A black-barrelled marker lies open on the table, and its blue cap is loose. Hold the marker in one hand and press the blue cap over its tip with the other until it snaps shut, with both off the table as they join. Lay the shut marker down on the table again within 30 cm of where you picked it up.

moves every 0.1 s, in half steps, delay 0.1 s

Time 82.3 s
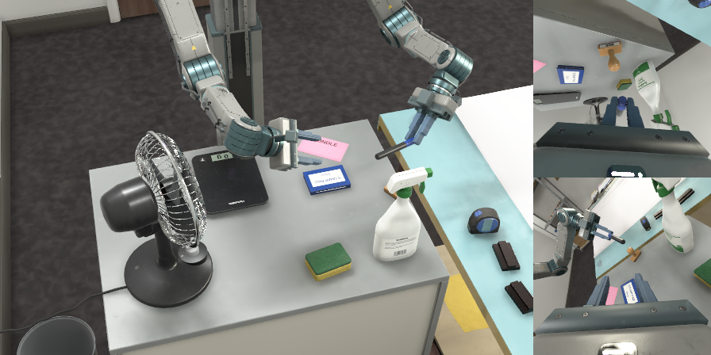C546 R528795559578553534500554416045e458790624 L588811581451559436562472427016e595805699

L580552562517452511500
L579558563517452511500
L581564564517452511500
L581570564517450511500
L581576564517450511500
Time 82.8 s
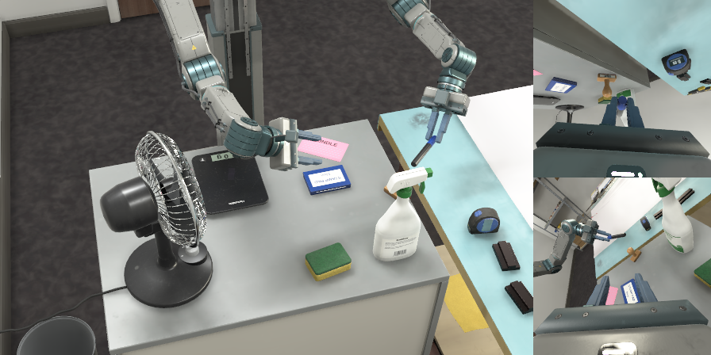C546 R528795559578553534500554416045e458789624 L605823594469564430585486449016e604801718

L581584564517452511500
L580590566517452511500
L572594560515456510500
L563596552514462508500
L544592537509472505500
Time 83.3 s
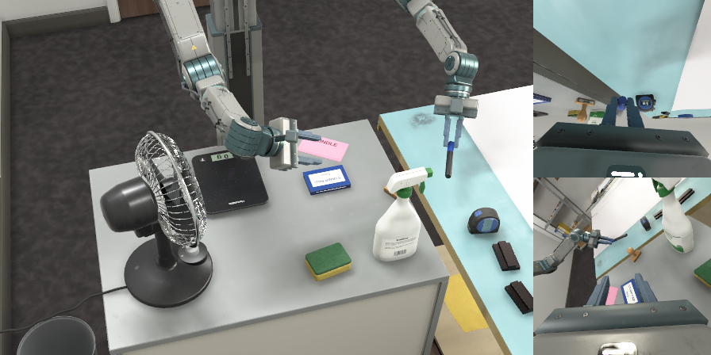C546 R528795559578553534500554416045e458789624 L621841606486570430598498479016e607798732

L525586525505482503500
L511572513
L502556508
L500536504
L498520504500500500522
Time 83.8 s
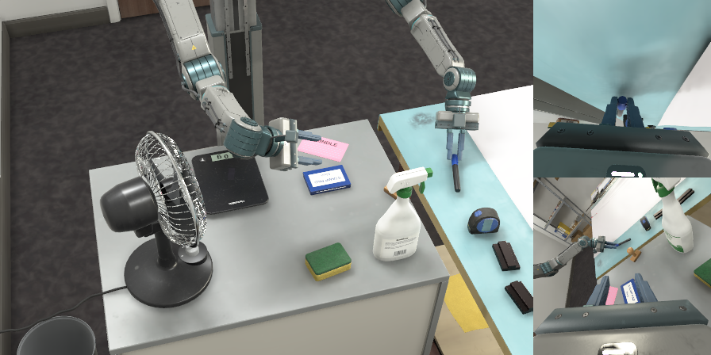C546 R528795559578553534500554416045e458789624 L626857610492572431599500489016e602801733

hold
hold
hold
hold
hold
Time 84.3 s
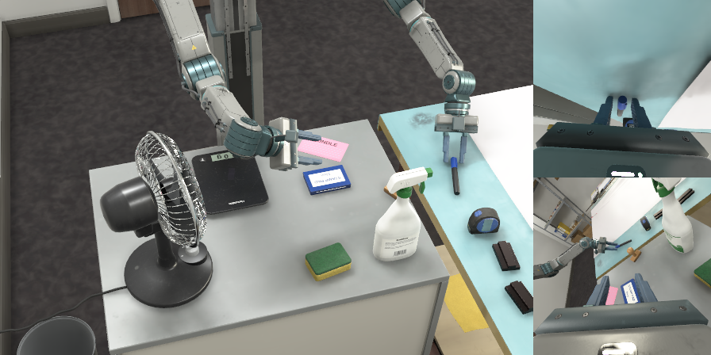C546 R528795559578553534500554416045e458789624 L626859610492572431599500489038e601802732

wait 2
L499488506
L499478511
L500460521
L502442530500500500532
L502420542
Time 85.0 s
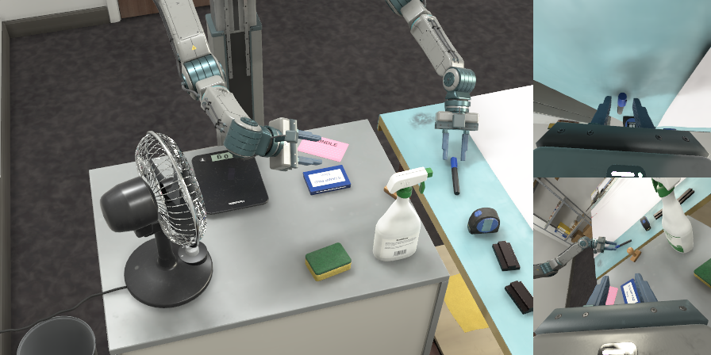C546 R528795559578553534500554416045e458789624 L626857611492572431599500489038e603801734

L505404550
L505398550
L502404547
L499420536
L497442526
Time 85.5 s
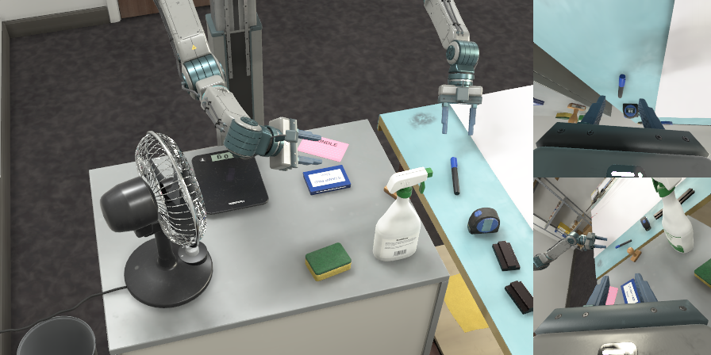C546 R528795559578553534500554416045e458789624 L628839620492572431599500489069e617784746

L496464516
hold
hold
hold
hold
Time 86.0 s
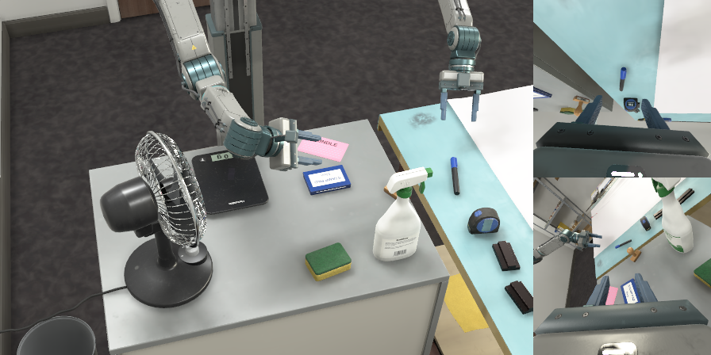C546 R528795559578553534500554416045e458789624 L628832624492572431599500489070e623773750

L499496502
hold
hold
hold
hold
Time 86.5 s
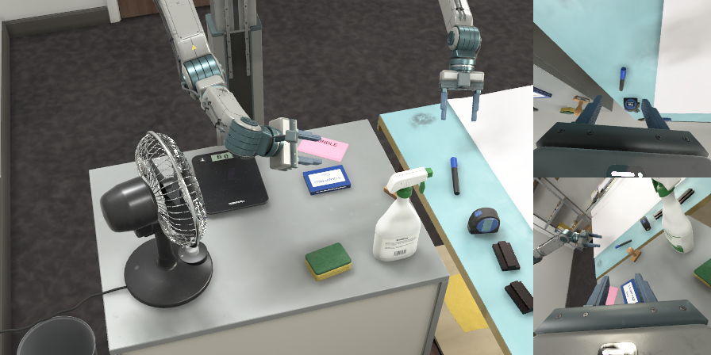C546 R528795559578553534500554416045e458789624 L628832624492572431599500489070e623773750

hold
hold
hold
hold
hold
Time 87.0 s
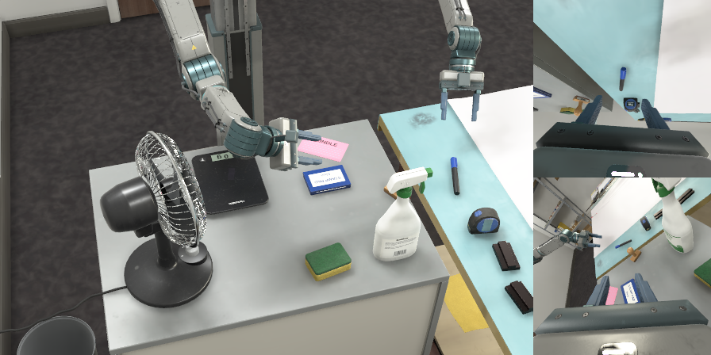C546 R528795559578553534500554416045e458789624 L628832624492572431599500489070e623773750

done
